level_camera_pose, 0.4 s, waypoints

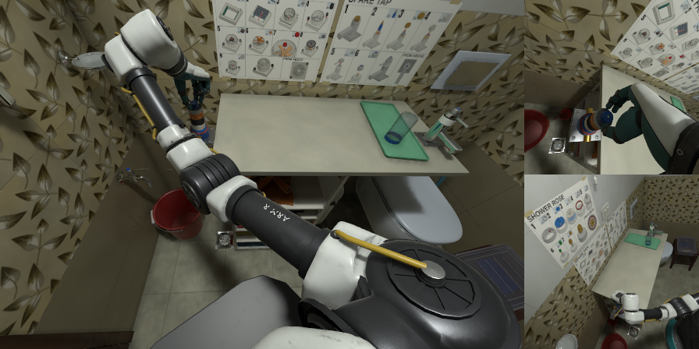R -184 344 546, 0 100 0, 35 0 94, 31, tips 16 24 124, 24 70 125, 7 69 125, -10 42 59, -22 40 53. Base. Head -34 45. Camera 474, 6 78 62, 100 -8 0
R454586386500600500535500594031t500500500i500500500m500500500r500500500l500500500 B500500500 E500500

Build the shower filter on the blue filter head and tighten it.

R454586386500600500451500587032t500499500m500501500r500499505l500499505 E501500
